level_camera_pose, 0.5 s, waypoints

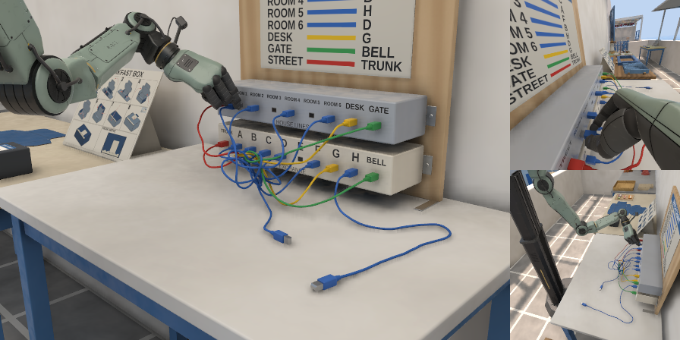R -59 188 1236, 50 76 41, 64 0 -77, 1, tips 20 42 149, 22 70 151, 8 54 76, -13 51 67. Base. Camera 366, 0 27 96, 100 2 0
R485547559550576541564500423001t500500500i500500500m500500500r500500500 B500500500

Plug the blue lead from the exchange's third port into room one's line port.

R486547561551576539560500420000t506538482i508460479
